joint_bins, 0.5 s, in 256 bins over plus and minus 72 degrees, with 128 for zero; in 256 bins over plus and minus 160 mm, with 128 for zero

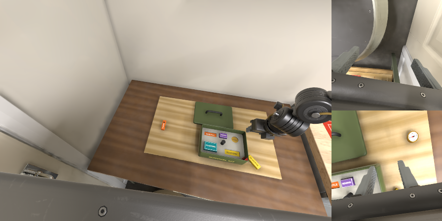R joints 92 53 -124 120 -52 -32 -26, 471 -354 923, 33 -3 -94, -8 -100 0, 46. L joints -11 3 -11 22 0 -5 0, 72 274 425, 9 0 -100, 21 98 2, 110. Torso joints 834. Camera 122 9 1519, 57 7 -82, 12 -99 0

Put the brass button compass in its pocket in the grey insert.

117 136 134 101 143 142 95 107 129 128 128 125 128 130 128 255 129
